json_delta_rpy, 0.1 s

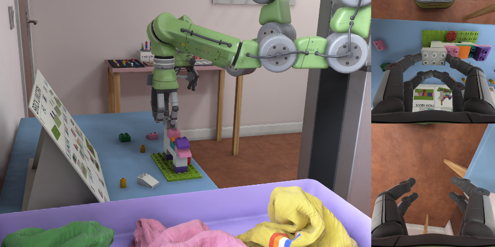R 261 -535 100, 0 0 -100, 99 17 0, 70, tips 18 -43 147, 18 44 147, -18 43 147, -18 -43 146. L 505 -22 126, 0 0 -100, 4 100 0, 41, tips 19 29 146, 18 -27 146, -18 -5 140, -18 5 140. Base. Camera 849 1069 460, -34 -90 -29, -94 35 3

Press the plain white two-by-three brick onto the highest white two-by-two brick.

{"left": {"position": {"x": -0.4, "y": 0.7, "z": -3.3}, "grip": 0.20}}
